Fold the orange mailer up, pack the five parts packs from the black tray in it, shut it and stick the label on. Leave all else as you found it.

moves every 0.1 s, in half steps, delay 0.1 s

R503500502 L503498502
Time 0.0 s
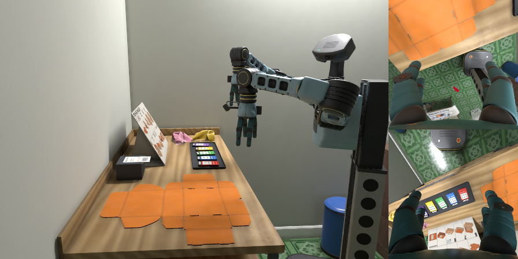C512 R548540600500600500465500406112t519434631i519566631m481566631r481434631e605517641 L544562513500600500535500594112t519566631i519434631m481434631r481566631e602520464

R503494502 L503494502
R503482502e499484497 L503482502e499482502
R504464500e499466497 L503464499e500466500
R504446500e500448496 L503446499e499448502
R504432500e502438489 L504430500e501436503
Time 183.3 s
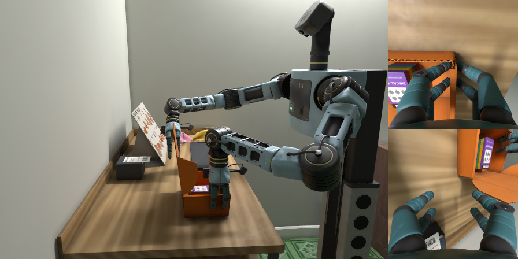C512 R472587551505579439504438421068t519458631i519542631m481542631r481458631e542538609 L515606471500600500507500400003t519509630i519490630m481490631r481509630e572557420

R577500475498530502500
R595500488498540502500
R602504490498546500500
R593504480498548500500
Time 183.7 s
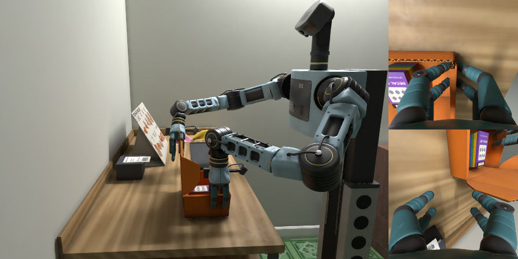C512 R479588546495577437495437423067t519458631i519541631m481542631r481458631e548540619 L515606471500600500507500400003t519509630i519490630m481490631r481509630e572557420

R582502469498548500500
R570498460498548500500i500502500
R559494452498548500500i500502501
R547488447498550498500
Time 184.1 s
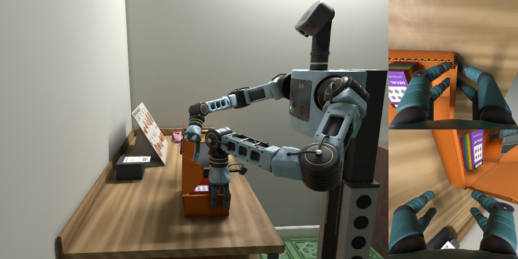C512 R491589543478577440475436427067t519458631i519541631m481542631r481458631e557539630 L515606471500600500506500400003t518510630i519491630m481490631r481509630e572557420

R536486442498550498500i500503501
R524482438498550500500 L502502500
R512482437498550502500
R496484434498552502500e458518438
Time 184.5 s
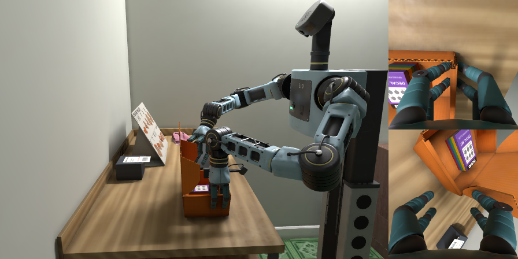C512 R497587535464577448456436436067t519458631i519541632m481542631r481458631e556540629 L515606471500600500506500400003t518509630i519491630m481490631r481509630e572557420

R482486435498550502500
R479488449500538502500
R484492471500520500500i500503499
R501496512500494500500i500504499
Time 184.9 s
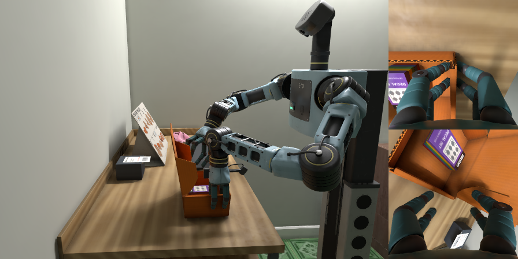C512 R495585525452577458442436450067t519458631i519541632m481542631r481458631e550543620 L515606471500600500507500400003t519509630i519490630m481491631r481510630e572557420

R517502551500472500500
R523508583500456500500
R518512601500448500500
R509514610500446500500
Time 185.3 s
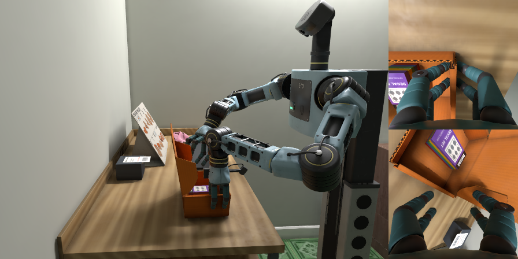C512 R497585530455577454446436445069t519458631i519543631m481542631r481458631e553541625 L515606471500600500507500400003t519509630i519490630m481491631r481510630e572557420

R503512608500448500500i500499500
R499506582498462500500
Ri500498500
hold
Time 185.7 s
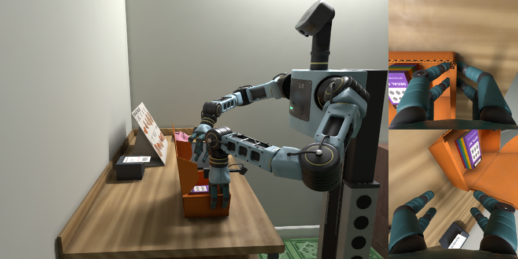C512 R498587545469577444463436433070t519458631i519544631m481542631r481458631e562537636 L515606471500600500507500400003t519509630i519490630m481491631r481510630e572557420

R500500506
hold
hold
R498470496505508488500t500507500i500493500m500493500r500506500
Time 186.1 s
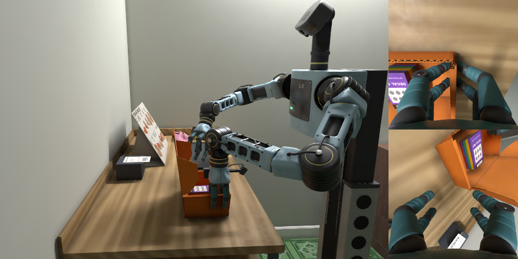C512 R498587548471576442466435432069t519458631i519543631m481542631r481458631e563536637 L515606471500600500507500400003t519509630i519490630m481491631r481510630e572557420

R494440492509516477500t500513500i500487500m500487500r500512500
R489412489512524467500t500513500r500512500e454462471
R489402487514528463500t500512500i500488500m500488500r500512500e448456463
R489398485514530461500t500510500i500489500m500489500r500512500e443450455
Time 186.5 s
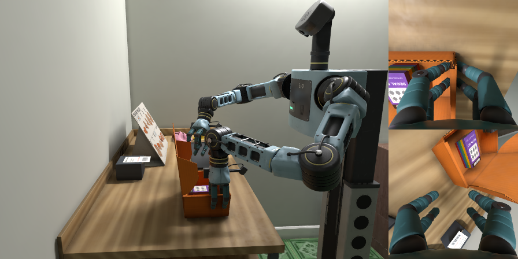C512 R497581547475581446456441432049t519468631i519533631m481533631r481466631e560534635 L515606471500600500507500400003t519509630i519490630m481491631r481510630e572557420

R489398485514530461500t500506499i500491499m500491499r500509499
R487398483514530463500t500503500i500496500m500497500r500504500
R487400479514532465500t500505499i500492498m500492498r500508498
R482406467514536471500t500513496i500481493m500481493r500519493
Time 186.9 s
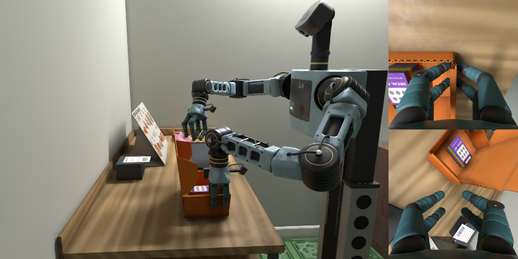C512 R495566545485588456435457437030t519477630i519523631m481523630r481476631e552526628 L515606471500600500507500400003t519509630i519490630m481491631r481510630e572557420

R479414455517540477500t500502499i500495499m500495499r500505499
R474424443519542485500t500496502i500504502m500504502r500496502
R472434434520544493500m500510504
R469442428520544499500t500496502
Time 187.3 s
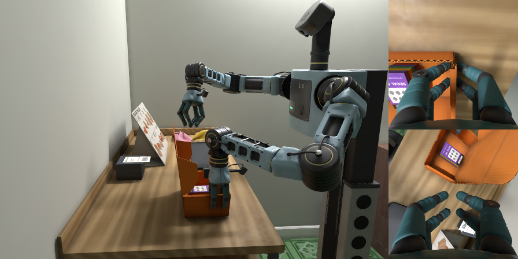C512 R491552540490593466418473449017t519482629i519515629m481515628r481485629e543518617 L515606471500600500507500400003t519509630i519490630m481491631r481510630e572557420

R469446424522546503500 Lt500478488m500534476r500467477
R469448422522546505500
R467450420522546505500e486440367
R467454418520546505500
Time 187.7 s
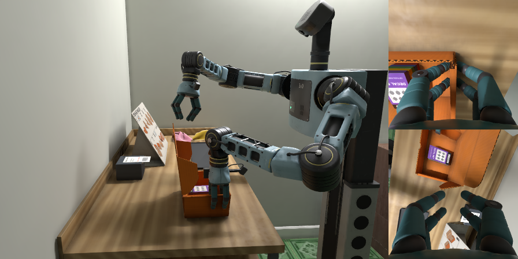C512 R486544529485597480408479467027t519478631i519521631m481521631r481479631e538510600 L515606471500600500507500400003t519509630i519490630m481491631r481510630e572557420

R467464418520544505500
R473496420516536505500
R477532427512524505500
R487556449
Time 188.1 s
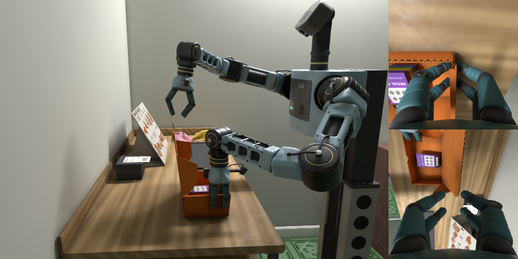C512 R481538516482598494403481487027t519478631i519521631m481522631r481478631e537503577 L515606471500600500507500400003t519509630i519490630m481491631r481509630e572557420

R490562473
R495546490500502504500
hold
R502512502
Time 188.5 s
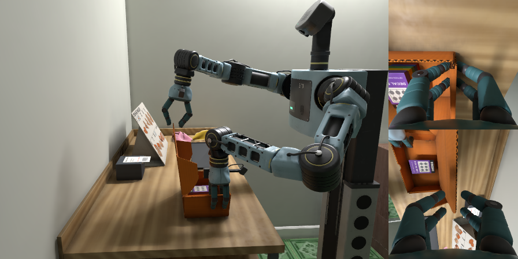C512 R478546510480598499402480492027t519478631i519521631m481522631r481478631e538506568 L515606471500600500507500400003t519509630i519490630m481491631r481509630e572557420

hold
hold
hold
Rt500506500i500495500m500495500r500505500
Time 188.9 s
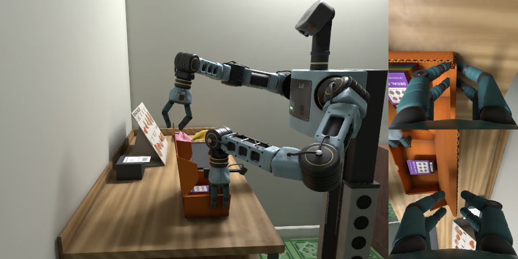C512 R478548509479598499402479493027t519478631i519521631m481522631r481478631e538507569 L515606471500600500507500400003t519509630i519490630m481491631r481509630e572557420

R502498502
Ri500495500m500495500r500505500
Rt500506500i500495500m500495500r500505500
Rt500506500i500495500m500495500r500505500
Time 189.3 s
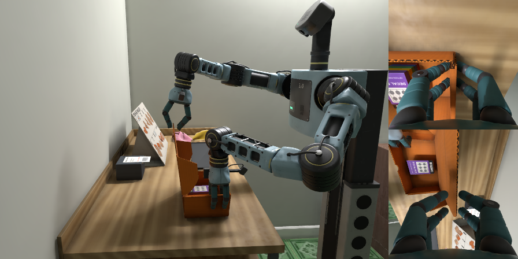C512 R478548509479598499402479493017t519484631i519517631m481517631r481483631e538507569 L515606471500600500507500400003t519509630i519490630m481491631r481509630e572557420

Rt500506500i500495500m500495500r500505500
Rt500506500i500495500m500495500r500505500
Rt500506500i500495500m500495500r500505500
Rt500506500i500495500m500495500r500505500
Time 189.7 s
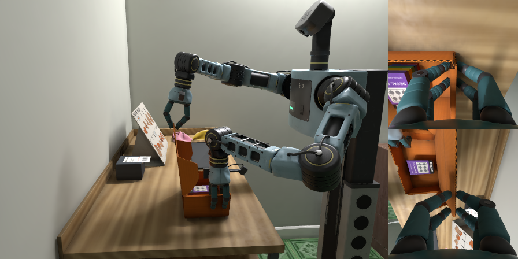C512 R478548509479598499402479493004t519491631i519511631m481512631r481489631e538507569 L515606471500600500507500400003t519509630i519490630m481491631r481509630e572557420

Rt500501500i500495500m500495500r500505500
Ri500500499m500500499r500505500
Rt500511495i500486493m500486493r500513494
Rt500520489i500473484m500473484r500525484
Rt500526483i500464475m500464475r500533475
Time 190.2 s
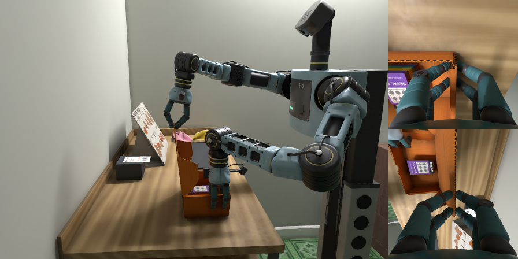C512 R478548509479598499402479492000t519493632i519510631m481510631r481493631e538507569 L515606471500600500507500400003t519509630i519490630m481491631r481509630e572557420

Rt500524484r500531476
Rt500523485r500530477
R502498504500500504500r500529478
R508500503499500516500
R516504505498500530500
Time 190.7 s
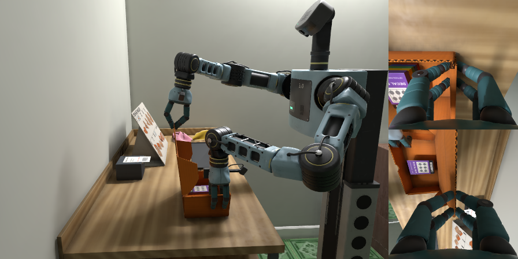C512 R478548509479598499402479492000t519496630i519508631m481508631r481496630e538507569 L515606471500600501507501400003t519509630i519490630m481491631r481509630e572557420

R522510505497500542500e491494577
R524518504495500548500e493494575
R524526505495500548500e496496564
R524536505495500548500e497504554
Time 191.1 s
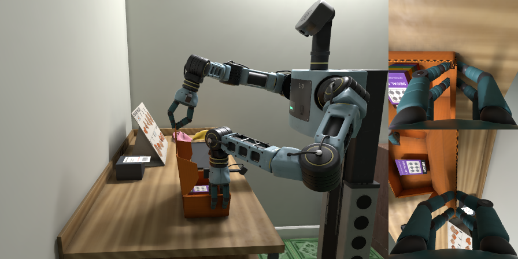C512 R480548510461592498408461492000t519496630i519509631m481509631r481496630e537506579 L515606471500600501507501400003t519509630i519490630m481491631r481509630e572557420

R522546505495500548500e499506542
R520558505495500548500e498514530
R518564505495500548500
R516564503495500548500 Lt500479489m500534475
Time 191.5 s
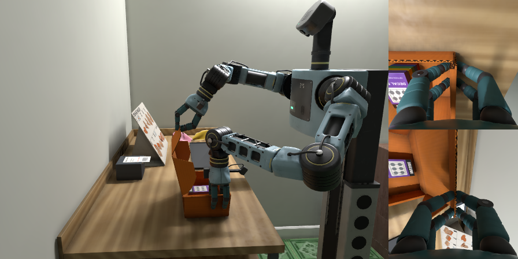C512 R483552510438578495422438494000t519496630i519509631m481509631r481496629e537506586 L515606471500600501507501400003t519509630i519490630m481491631r481509630e572557421

R512564503497500548500i500467477m500467477r500530477
R510564503497500548500
R504566502495500548500i500468479m500469479r500532476
R502566502495500548500
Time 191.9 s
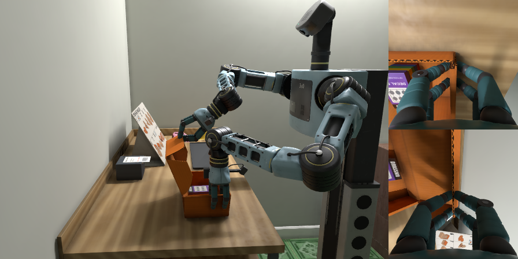C512 R485561510419559494441419495000t519495630i519507630m481507630r481495630e536510587 L515606471500600501507501400003t519509630i519490630m481491631r481509630e572557421

R496564502495500548500e496550468
R496560502497500546500e498548462
R496546500498500534500t500525483i500470480m500471481r500534473
R500528502499500516500
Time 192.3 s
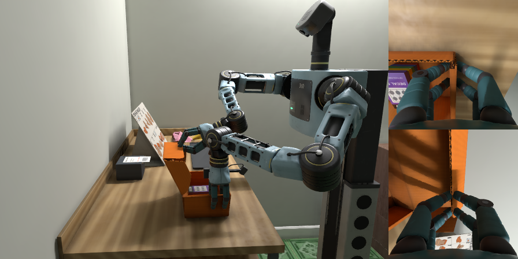C512 R484569510407535493465406497000t519494631i519507629m481506629r481494631e535517583 L515606471500600500507500400003t519509630i519490630m481491631r481509630e572557421

R512498503500500494500i500471481m500471482
R528472504502500476500
R540452505504500464500
R551442507503500458500e504446534
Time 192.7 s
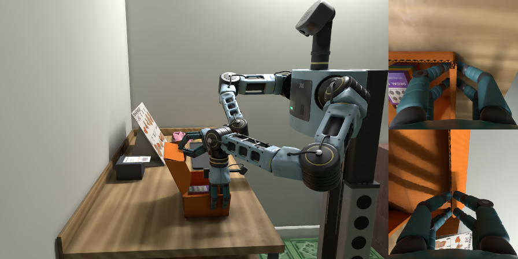C512 R485570510405531493469405498000t519494631i519507629m481506629r481493631e535518582 L515606471500600500507501400003t519509630i519490630m481491631r481509630e572557421

R559434506503500458500t500526483i500472483m500472483r500535472
R564434506504500462500
R552448505502500472500
hold
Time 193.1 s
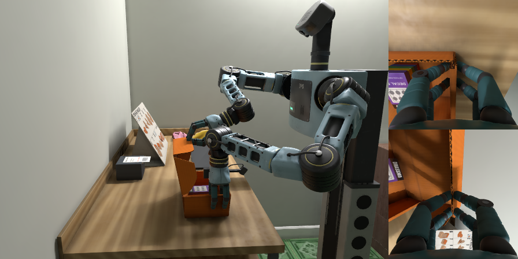C512 R493561511413550494450413496000t519494631i519507629m481507629r481494631e536510587 L515606471500600501507501400003t519509630i519490630m481491631r481510630e572557420

hold
R506494502t500526483i500470482
hold
hold
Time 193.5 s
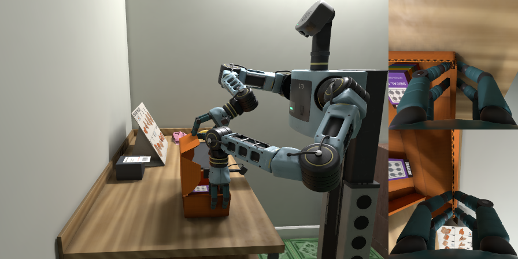C512 R497558511417556494444417496000t519495631i519508630m481507630r481495630e536508588 L515606471500600500507500400003t519509630i519490630m481491631r481509630e572557420

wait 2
Rt500520488i500476487m500477488r500527481 Lt500484492i500527484m500527483r500473484
Rt500507497i500491497m500492497r500510495 Lt500494498i500510496m500510496r500490496
Rt500499500i500501500m500501500r500499500 Lt500501500i500499500m500499500r500501500
Rt500497500i500503500m500503500r500497500 Lt500503500i500497500m500497500r500503500
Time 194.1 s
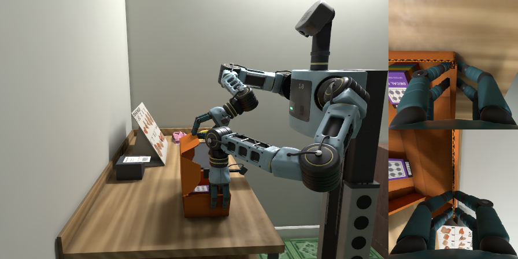C512 R497557511417556494444417496000t519495631i519508631m481508630r481494630e536508588 L515606471500600500507500400004t519510630i519490631m481490631r481510631e572557420

Rt500495500i500505500m500505500r500495500 Lt500505500i500495500m500495500r500505500
Rt500482499i500518500m500518500r500483500 Lt500518500i500482500m500482500r500518500
Rt500472500i500531499m500531500r500472500 Lt500527500i500469499m500469499r500527500
Rt500474500i500527500m500527500r500474500 Lt500522500i500477499m500476499r500523500
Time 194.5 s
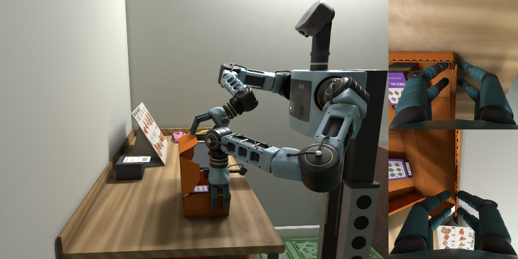C512 R497557511417556494444417496019t519483631i519519631m481518631r481484631e536508588 L515607471500600500507500400025t519521631i519480631m481480631r481520631e572557420

Ri500515500m500516500r500482500 Lt500512500i500487500m500487500r500514500
Rm500505500 Li500497500m500497500r500505500
hold
R502500502
